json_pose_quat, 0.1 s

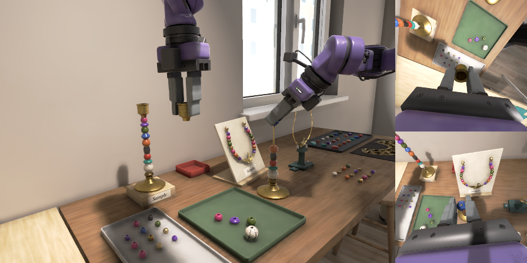R 489 -1 213, 71 5 -71, 7 -100 0, 23. L 550 263 268, 0 0 -100, -99 -12 0, 30. Base. Camera 192 621 332, 66 -72 -22, -74 -67 -5
{"right": {"position": [0.489, -0.001, 0.213], "rotation": [0.012, -0.923, -0.033, -0.382], "gripper": 0.023}, "left": {"position": [0.550, 0.263, 0.268], "rotation": [0.000, -0.748, 0.664, -0.001], "gripper": 0.030}, "base": [0.000, 0.000, 0.000]}

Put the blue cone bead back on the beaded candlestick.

{"right": {"position": [0.489, -0.001, 0.171], "gripper": 0.019}, "left": {"gripper": 0.000}}
